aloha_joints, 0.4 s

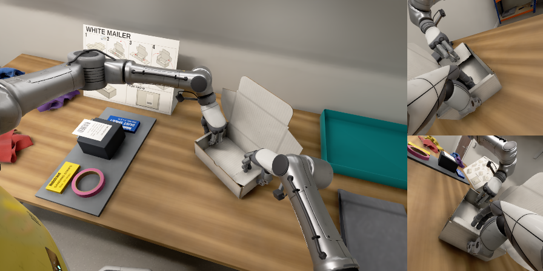R joints 55 41 -60 91 94 -49 -38, 655 -48 62, 2 16 -99, 11 98 17, 38, tips 14 25 133, 25 78 135, 7 80 135, -11 44 69. L joints 57 45 -60 84 98 -66 -56, 662 170 41, 1 8 -100, 10 99 8, 3, tips 17 -42 133, 24 -62 135, 6 -61 133, -11 -47 60. Torso joints 763. Base. Camera 233 -254 754, 45 48 -76, 75 -66 3
[1.000, 0.781, -1.045, 1.458, 1.704, -1.154, -0.971, 0.03, 0.017, -0.042, 0.133, 0.024, -0.062, 0.135, 0.006, -0.061, 0.133, -0.011, -0.047, 0.060, 0.968, 0.710, -1.039, 1.589, 1.641, -0.859, -0.661, 0.37, 0.014, 0.025, 0.133, 0.025, 0.078, 0.135, 0.007, 0.080, 0.135, -0.011, 0.044, 0.069, 0.763, 0.000, 0.000, 0.000]

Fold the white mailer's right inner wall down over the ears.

[1.000, 0.779, -1.047, 1.458, 1.701, -1.152, -0.969, 0.00, 0.026, -0.077, 0.114, 0.022, -0.045, 0.128, 0.005, -0.044, 0.124, -0.011, -0.047, 0.060, 0.957, 0.710, -1.029, 1.566, 1.666, -0.872, -0.713, 0.28, 0.014, 0.030, 0.133, 0.025, 0.076, 0.135, 0.007, 0.075, 0.134, -0.011, 0.044, 0.069, 0.762, 0.000, 0.000, 0.000]
